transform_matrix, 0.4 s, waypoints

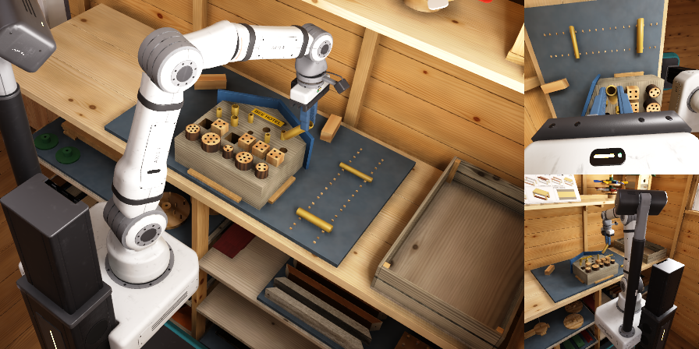R 503 -165 1099, 0 -11 -99, -100 -2 0, 19. Base. Camera -523 -658 2049, 60 36 -71, 58 -81 9
matrix: 0.018 -1.000 -0.002 0.503 -0.994 -0.018 -0.108 -0.165 0.108 0.004 -0.994 1.099; gripper: 0.019
base: 0.000 0.000 0.000

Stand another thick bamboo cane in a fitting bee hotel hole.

matrix: 0.019 -1.000 0.001 0.513 -0.848 -0.016 -0.529 -0.074 0.529 0.009 -0.848 1.120; gripper: 0.000
